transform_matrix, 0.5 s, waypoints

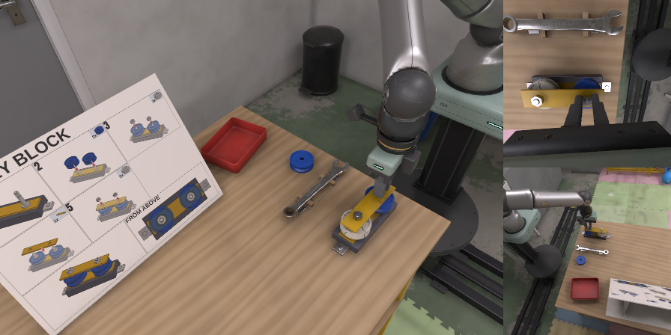R 588 37 76, 0 0 -100, -100 -8 0, 16. Camera 1095 220 662, -46 -52 -72, -70 71 -6
matrix: 0.082 -0.997 0.003 0.588 -0.997 -0.082 0.000 0.037 0.000 -0.003 -1.000 0.076; gripper: 0.016

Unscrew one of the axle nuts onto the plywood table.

matrix: 0.917 -0.399 0.002 0.588 -0.399 -0.917 0.001 0.037 0.002 -0.002 -1.000 0.074; gripper: 0.000
